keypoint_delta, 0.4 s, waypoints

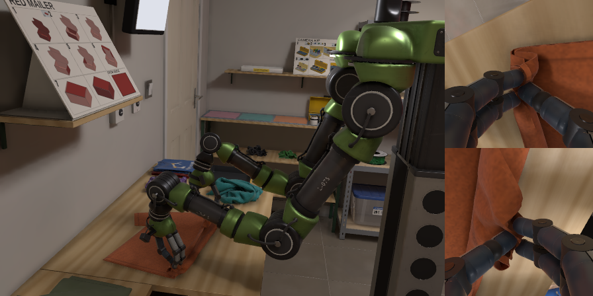R -11 589 1324, 35 93 -13, 93 -33 19, 0, tips 0 -10 145, 12 3 147, -12 2 146. L -109 641 1059, 38 91 -14, -73 39 57, 0, tips 0 7 145, 12 -4 146, -12 -4 147. Base. Camera 678, 1 27 96, 100 -4 0

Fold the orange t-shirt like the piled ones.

R450536517535484489532478489t500522488i500482490m500484492 L479509507528487493531478489t500478488i500517491m500519490 B500500500
